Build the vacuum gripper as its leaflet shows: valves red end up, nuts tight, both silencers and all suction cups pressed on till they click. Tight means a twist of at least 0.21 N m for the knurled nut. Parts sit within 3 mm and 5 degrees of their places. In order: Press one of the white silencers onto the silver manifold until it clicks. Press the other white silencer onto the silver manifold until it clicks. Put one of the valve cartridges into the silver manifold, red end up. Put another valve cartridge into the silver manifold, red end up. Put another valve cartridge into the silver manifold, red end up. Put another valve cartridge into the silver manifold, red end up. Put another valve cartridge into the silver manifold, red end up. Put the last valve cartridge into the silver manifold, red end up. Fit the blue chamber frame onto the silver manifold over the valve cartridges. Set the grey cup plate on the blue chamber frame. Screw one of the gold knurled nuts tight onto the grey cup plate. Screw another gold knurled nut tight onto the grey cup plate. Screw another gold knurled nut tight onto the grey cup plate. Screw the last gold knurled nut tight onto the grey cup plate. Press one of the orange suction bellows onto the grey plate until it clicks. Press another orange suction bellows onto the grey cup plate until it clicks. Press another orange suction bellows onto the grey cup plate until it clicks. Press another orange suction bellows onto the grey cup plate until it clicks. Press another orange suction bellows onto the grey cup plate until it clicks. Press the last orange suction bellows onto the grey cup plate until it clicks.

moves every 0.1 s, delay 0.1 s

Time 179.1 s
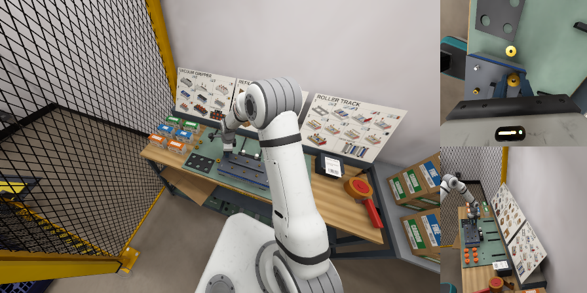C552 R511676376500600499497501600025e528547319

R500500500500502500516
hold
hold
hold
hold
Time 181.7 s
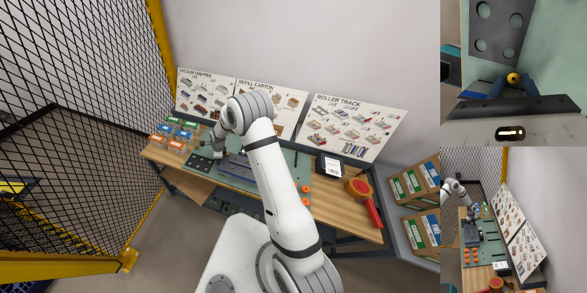C552 R498692375500600500501500600041e518558325

hold
hold
hold
R500499500500500500460
hold
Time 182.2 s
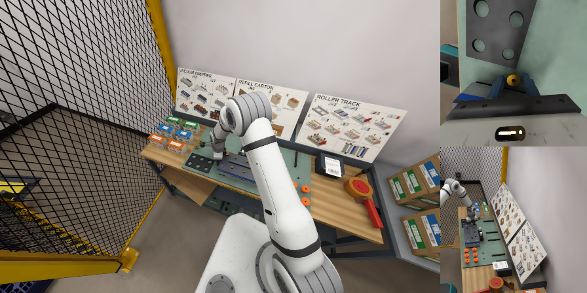C552 R498693376500600500501500600041e518560326

hold
R500500499
hold
hold
R500497500500499500500
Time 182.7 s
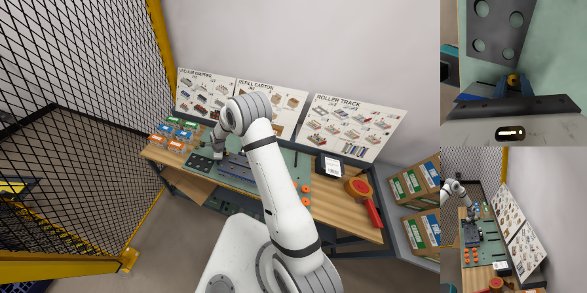C552 R498693375500600500501500600027e518559326

R500491500500497500500
R500481500500492500500
R500472500500486500500
R500465500500482500500
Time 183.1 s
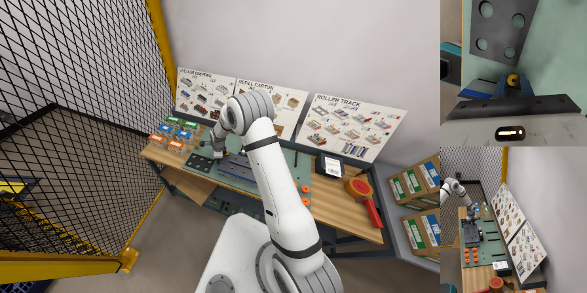C552 R498689375500600500496500600027e519557324

R500462500500481500500
R500462499500481500500
R500464496499481500500
R501468492499481500500
